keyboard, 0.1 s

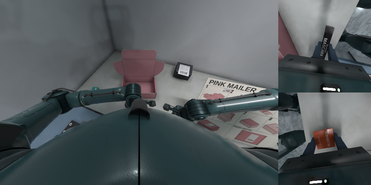R 168 519 146, -20 98 4, 20 0 98, 57. L -23 508 198, 0 100 -1, -31 -1 -95, 21. Base. Head 0 56. Camera 567, 0 83 56, 100 0 0

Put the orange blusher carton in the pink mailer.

R> a2 r3 w4 e1 x3 L> a1 r2 x2
